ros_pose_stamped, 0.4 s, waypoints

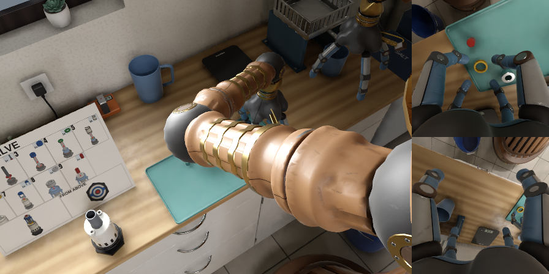R 424 -422 216, 0 0 -100, 64 77 0, 195, tips 0 -110 179, 109 0 179, 0 109 179, -109 0 179. L 540 -168 53, -1 -1 -100, -18 98 0, 77, tips 0 48 179, 49 0 179, 0 -49 179, -49 0 178. Camera 131 458 1050, 43 -39 -81, -72 -69 -5
right_pose: {position: {x: 0.4244, y: -0.4224, z: 0.2164}, orientation: {x: -0.341, y: -0.940, z: -0.002, w: 0.001}}
right_gripper: {position: 0.1954}
right_thumb: {thumb_x: 0.0000, thumb_y: -0.1096, thumb_z: 0.1789}
right_index: {index_x: 0.1094, index_y: 0.0000, index_z: 0.1790}
right_middle: {middle_x: 0.0000, middle_y: 0.1094, middle_z: 0.1790}
right_ring: {ring_x: -0.1094, ring_y: 0.0000, ring_z: 0.1790}
left_pose: {position: {x: 0.5400, y: -0.1684, z: 0.0532}, orientation: {x: 0.089, y: -0.996, z: 0.003, w: 0.004}}
left_gripper: {position: 0.0773}
left_thumb: {thumb_x: 0.0000, thumb_y: 0.0480, thumb_z: 0.1789}
left_index: {index_x: 0.0488, index_y: 0.0003, index_z: 0.1786}
left_middle: {middle_x: -0.0004, middle_y: -0.0488, middle_z: 0.1785}
left_ring: {ring_x: -0.0489, ring_y: 0.0003, ring_z: 0.1785}

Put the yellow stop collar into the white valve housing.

right_pose: {position: {x: 0.4244, y: -0.4225, z: 0.2163}, orientation: {x: -0.341, y: -0.940, z: -0.002, w: 0.001}}
left_pose: {position: {x: 0.5428, y: -0.1683, z: 0.0241}, orientation: {x: 0.114, y: -0.993, z: 0.000, w: 0.001}}
left_gripper: {position: 0.0531}
left_thumb: {thumb_x: 0.0000, thumb_y: 0.0366, thumb_z: 0.1789}
left_index: {index_x: 0.0371, index_y: 0.0003, index_z: 0.1788}
left_middle: {middle_x: 0.0000, middle_y: -0.0378, middle_z: 0.1787}
left_ring: {ring_x: -0.0389, ring_y: -0.0007, ring_z: 0.1786}
